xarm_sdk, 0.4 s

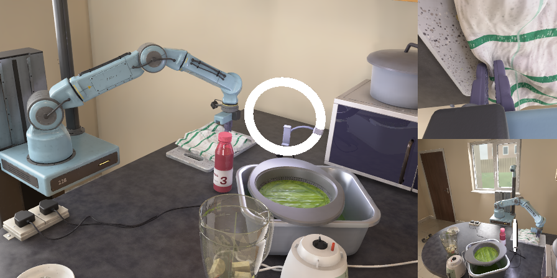R 445 558 45, -1 0 -100, 1 -100 0, 8. Camera 1324 -762 716, -54 73 -41, 80 61 3
arm.set_servo_cartesian([444.8, 557.5, 44.7, 180.0, 0.4, 0.5])
arm.set_gripper_position(99)

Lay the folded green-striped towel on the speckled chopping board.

arm.set_servo_cartesian([443.8, 559.6, 93.7, 179.7, 0.6, 0.5])
arm.set_gripper_position(422)
